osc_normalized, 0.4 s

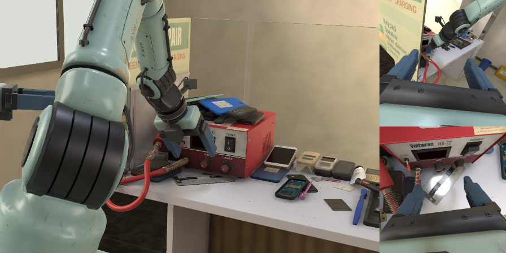R 502 -72 840, 57 -15 -81, 1 -98 19, 82. L 283 159 969, 61 -79 -7, -78 -62 8, 94. Camera -510 -533 1184, 88 41 -25, 43 -90 3

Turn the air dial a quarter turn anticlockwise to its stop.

[-0.211, -0.035, 0.164, 0.224, -0.029, 0.004, -1.00, 0.000, 0.000, 0.000, 0.000, 0.000, 0.000, -1.00]
